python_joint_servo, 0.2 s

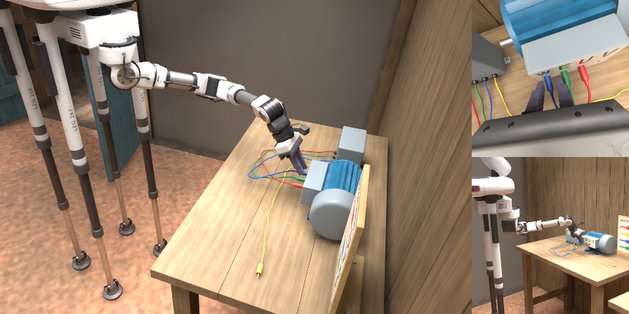R joints -69 71 82 98 129 72 -39, 858 201 105, 57 11 -82, 19 -98 0, 24. Torso joints 665. Base. Camera 1220 -712 795, -47 68 -57, 81 59 3
arm.servo_j([-1.196, 1.244, 1.429, 1.709, 2.254, 1.258, -0.680])
arm.gripper.move(0.024)
torso.move(0.665)
base.move(0.000, 0.000, 0.000)

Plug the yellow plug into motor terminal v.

arm.servo_j([-1.195, 1.273, 1.404, 1.738, 2.137, 1.234, -0.522])
